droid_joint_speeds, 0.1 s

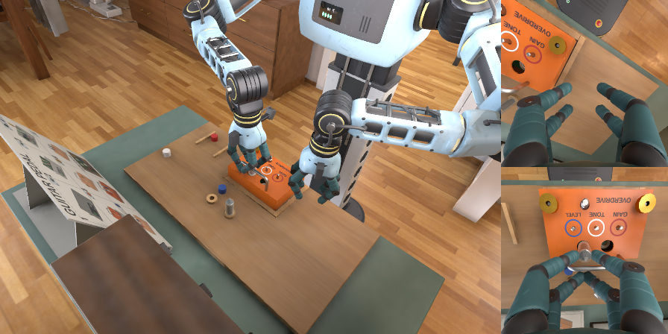R joints 65 17 -82 88 69 -87 -21, 446 -3 109, -3 4 -100, 0 100 4, 14, tips 18 -14 130, 19 16 130, -19 4 131, -19 -6 130. L joints 59 48 -78 114 68 -87 4, 404 161 110, -2 -1 -100, -50 87 0, 34, tips 19 25 131, 19 -25 131, -19 -25 131, -19 25 131. Torso joints 706. Base. Camera 875 367 665, -54 -46 -71, -68 73 5

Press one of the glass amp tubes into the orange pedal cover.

[-0.04, -0.01, -0.02, -0.04, -0.03, 0.04, -0.02, 1.00, 0.000, 0.000, 0.000, 0.000, 0.000, 0.000, 0.000, 0.000, 0.000, 0.000, 0.000, 0.000, 0.00, 0.00, 0.00, 0.00, 0.00, 0.00, 0.00, 0.70, 0.000, 0.000, 0.000, 0.000, 0.000, 0.000, 0.000, 0.000, 0.000, 0.000, 0.000, 0.000, 0.000, 0.000, 0.000, 0.00]
